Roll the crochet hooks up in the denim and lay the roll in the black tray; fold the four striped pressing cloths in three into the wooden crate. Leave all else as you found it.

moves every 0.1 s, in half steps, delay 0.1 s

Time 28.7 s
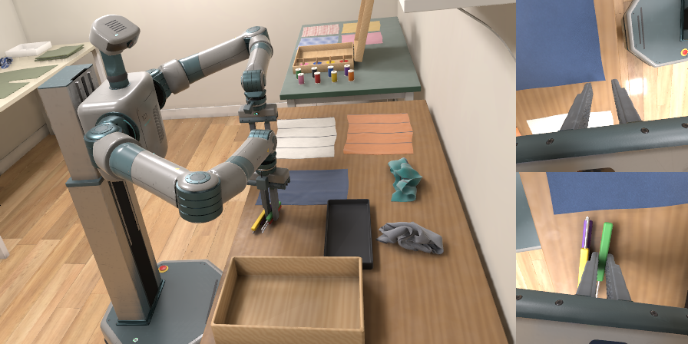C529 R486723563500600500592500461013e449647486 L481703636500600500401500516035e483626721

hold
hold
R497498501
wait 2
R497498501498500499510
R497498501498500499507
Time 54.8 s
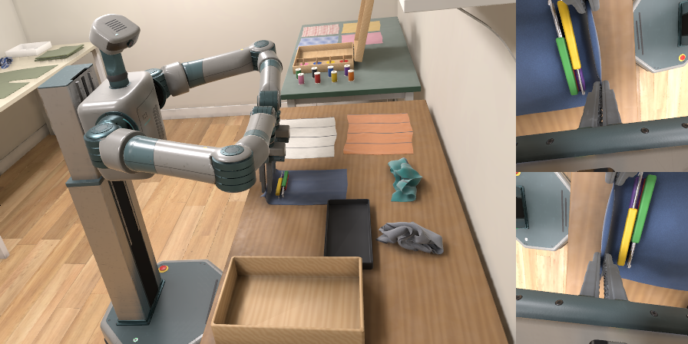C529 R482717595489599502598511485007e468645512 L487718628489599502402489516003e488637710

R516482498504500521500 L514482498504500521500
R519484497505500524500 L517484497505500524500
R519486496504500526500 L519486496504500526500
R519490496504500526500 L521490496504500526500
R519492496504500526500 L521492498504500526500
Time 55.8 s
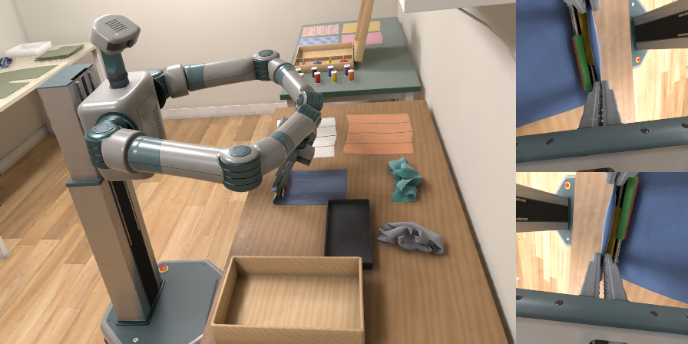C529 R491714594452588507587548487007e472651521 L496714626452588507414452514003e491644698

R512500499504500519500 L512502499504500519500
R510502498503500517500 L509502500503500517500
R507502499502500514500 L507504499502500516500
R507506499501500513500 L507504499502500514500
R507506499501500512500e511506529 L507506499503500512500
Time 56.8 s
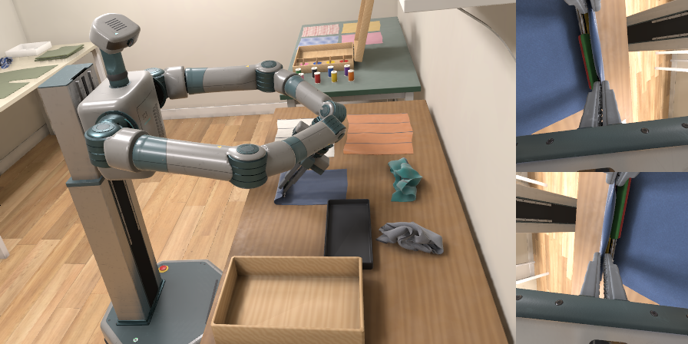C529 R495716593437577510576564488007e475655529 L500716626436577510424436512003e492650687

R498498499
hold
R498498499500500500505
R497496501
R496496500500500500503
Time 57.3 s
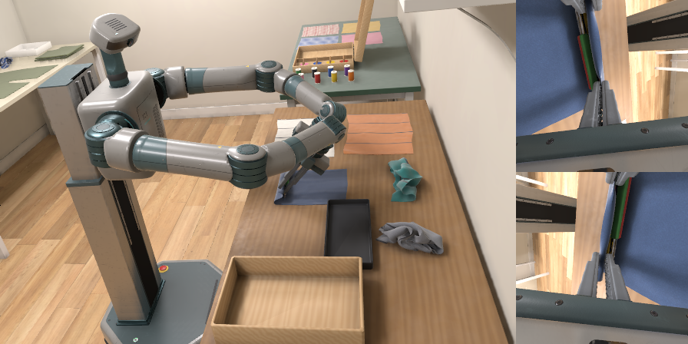C529 R495716593437577510576564488012e475655529 L500716626436577510424436512003e492650687

R495494502
R493492501500500500508
R492490503
R491490500500500500507
R493492501e500494500
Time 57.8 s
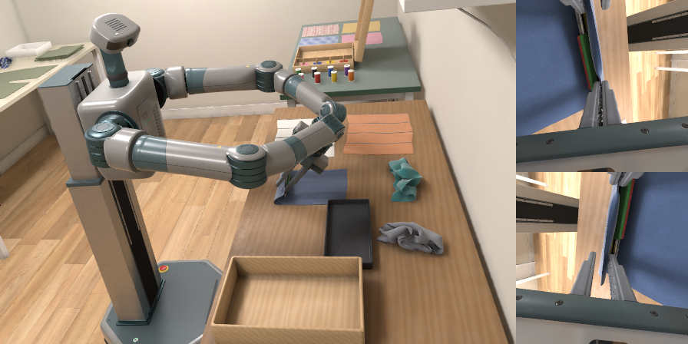C529 R494715594437577510576564488030e475654529 L500716626436577510424436512003e492650687

R493494501e503494503
hold
hold
R500498500
R503498499
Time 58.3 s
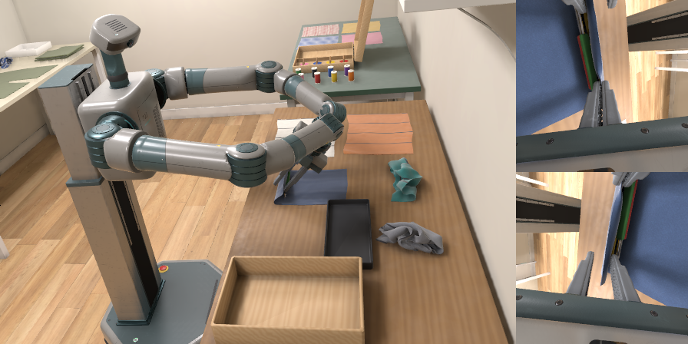C529 R493714594437577510576564488030e475653528 L500716626436577510424436512003e492650687

R505498498
R509500500
R512500499
R514500498
R514500498e505496518
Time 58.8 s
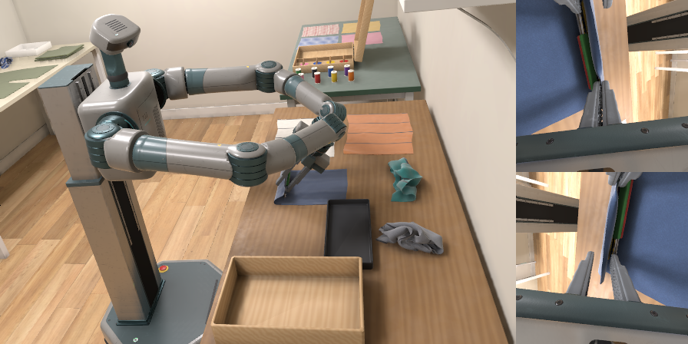C529 R496714593436577510576564488030e475653530 L500716626436577510424436512003e492650687

R516500498e506492520
R519498497499498497500e509482524
R521496496499500493500e506478516
R524492495500500491500e505478513
R527490494499500488500
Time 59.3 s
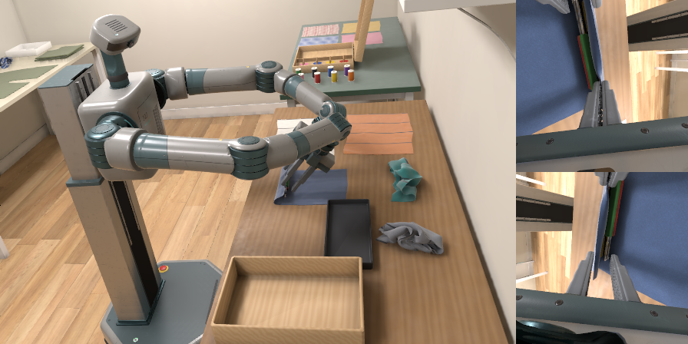C529 R501714592438578510577562488030e476649533 L500716626436577509424436512003e492650687

R523492497499500488500 L497500501
R516494498498500490500
R507496499
hold
hold
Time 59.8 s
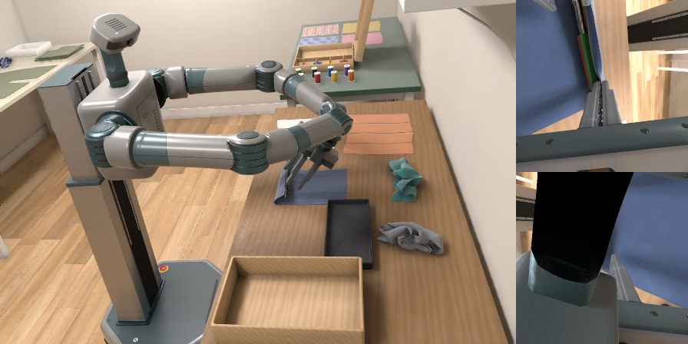C529 R505713592443582509581558487030e477647533 L500716626436577509424436512003e492650687

hold
L497496501500500500510
L495496502500500500512
L493494501
L491492500500500500508
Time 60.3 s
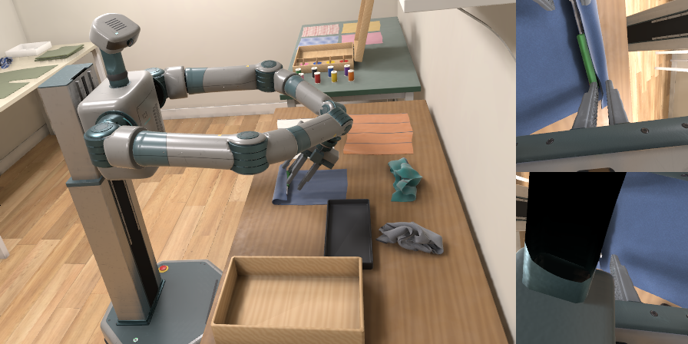C529 R505713592443582509581558487030e477647533 L500716626436577510424436512015e492650687

L491490500
L491490500500500500507
L493490501
L495492502
hold
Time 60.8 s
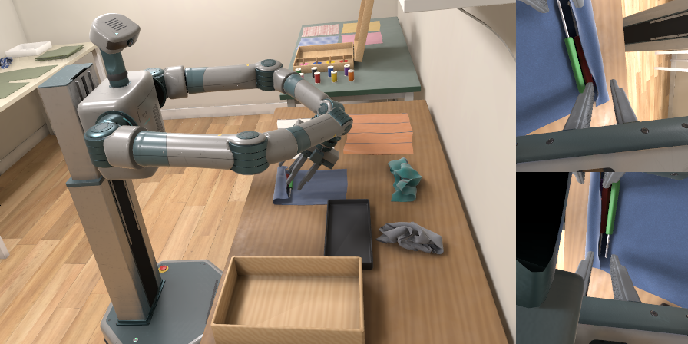C529 R505713592443582509581558487030e477647533 L498714626436577510424436512030e492649688

hold
hold
L502500501
L504500500
L510502498
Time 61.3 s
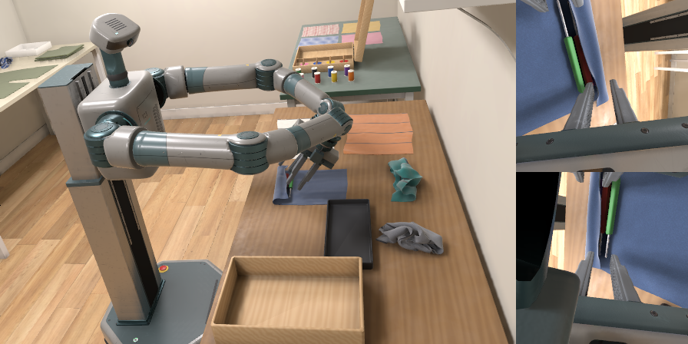C529 R504713592443582509581558487030e477647533 L499714626436576510424436512030e492649688

L512502497
L514502498
L514502498
L516502498
L519500497500500496500
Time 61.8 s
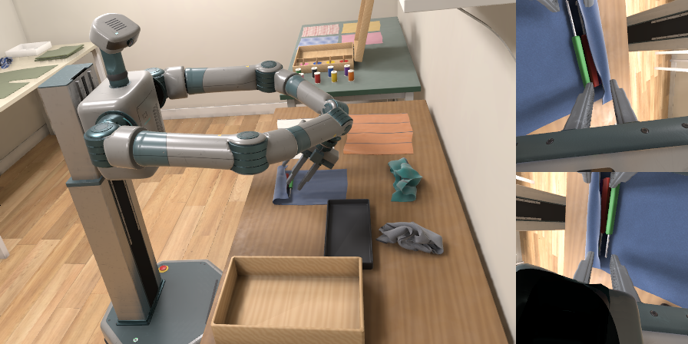C529 R505713592443582509581558487030e477647533 L502715625436576509425435512030e492650685

L521498496499500493500
L524496495498500490500
L524496495499502488500
L521496496499502488500
L517496497500500491500
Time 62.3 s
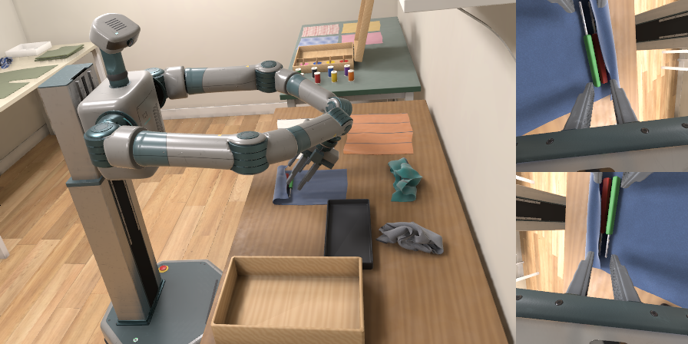C529 R505713592443582509581558487030e477647533 L508715624441580509421441513030e492648683

hold
L502498501499500497500
L499498502
hold
hold
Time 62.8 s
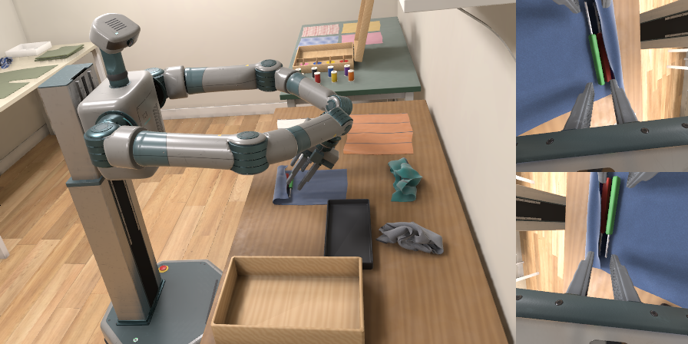C529 R505713592443582509581558487030e477647533 L509715624443582509419443513030e492648683

R495498502500500496509 L496496500500500496510
R490496502499500488518 L491494500499500488520
R484494502497500481500 L484490502497500481500e501474538
R479490504496500474508 L477488503496500474510
R476490505494500469500 L474484504494500469500
